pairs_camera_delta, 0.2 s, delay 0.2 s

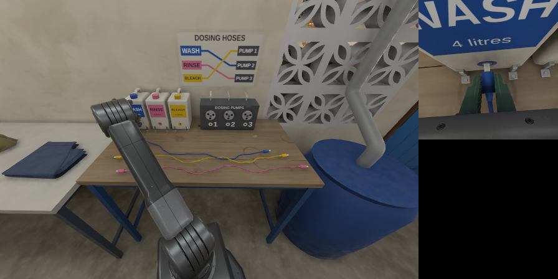R -482 -97 941, 1 31 95, 100 1 -1, 17. Base. Camera 553, 0 -79 -61

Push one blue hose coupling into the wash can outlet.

position x=+0 y=-12 z=+14 rotation rx=+0.1 ry=+0.0 rz=+0.0 grip=-16 | base forward=+0 left=+0 turn_left=+0.0
